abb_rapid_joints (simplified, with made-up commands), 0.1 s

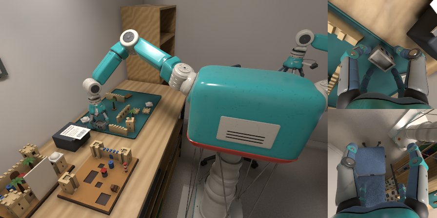R joints 94 75 -59 125 115 -98 -15, 344 -239 260, 0 0 -100, 0 100 0, 126, tips 0 -73 123, 72 0 123, 0 72 123, -72 0 123. L joints 109 82 122 100 70 50 22, -12 693 45, -1 0 -100, -98 18 1, 69, tips 0 41 123, 41 0 124, 0 -41 124, -41 0 123. Torso joints 372. Base. Camera -661 158 632, 81 22 -54, 27 -96 1
T_ROB_R: MoveAbsJ [94.3,74.7,-59.3,125.3,115.3,-98.5,-15.2], v10, fine, tool0;
T_ROB_R: g_MoveTo 126.1;
T_ROB_R: Set_thumb [0.0,-72.6,123.2];
T_ROB_R: Set_index [72.4,0.0,123.3];
T_ROB_R: Set_middle [0.0,72.4,123.3];
T_ROB_R: Set_ring [-72.4,0.0,123.3];
T_ROB_L: MoveAbsJ [109.0,81.9,121.9,100.4,69.7,50.1,21.7], v10, fine, tool0;
T_ROB_L: g_MoveTo 68.9;
T_ROB_L: Set_thumb [0.0,41.3,123.4];
T_ROB_L: Set_index [40.6,0.0,123.6];
T_ROB_L: Set_middle [0.0,-41.0,123.6];
T_ROB_L: Set_ring [-40.8,0.0,123.2];
Set_torso [371.6];
Set_base [0.0,0.0,0.0];

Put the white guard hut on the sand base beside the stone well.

T_ROB_L: MoveAbsJ [108.5,82.7,123.8,100.1,69.6,48.5,21.8], v80, fine, tool0;
T_ROB_L: g_MoveTo 58.8;
T_ROB_L: Set_thumb [0.0,36.8,123.4];
T_ROB_L: Set_index [35.6,0.0,123.6];
T_ROB_L: Set_middle [0.0,-36.0,123.6];
T_ROB_L: Set_ring [-36.3,0.0,123.2];
Set_base [-0.1,0.0,0.0];
